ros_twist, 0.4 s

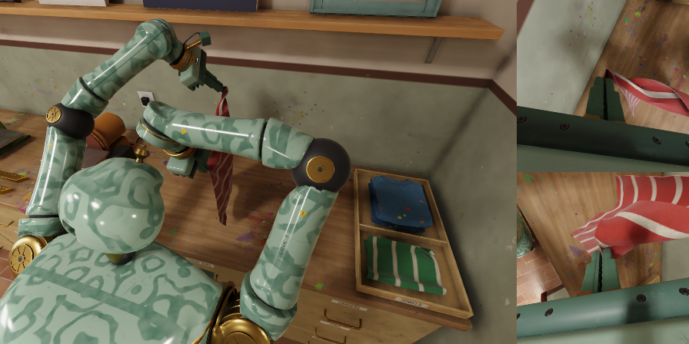R 397 -13 316, 46 2 -89, 89 2 46, 2. L 638 36 429, 53 -43 -73, -85 -27 -46, 2. Base. Camera -9 -299 738, 70 23 -68, 30 -95 -1

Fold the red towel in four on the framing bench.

right_twist: {linear: {x: -0.001, y: 0.037, z: -0.025}, angular: {x: 0.04, y: 0.02, z: 0.00}}
right_gripper: {position: 0.001}
left_twist: {linear: {x: 0.005, y: 0.038, z: -0.027}, angular: {x: -0.01, y: 0.01, z: 0.00}}
left_gripper: {position: 0.000}
cmd_vel: {linear: {x: 0.000, y: 0.000}, angular: {z: 0.000}}
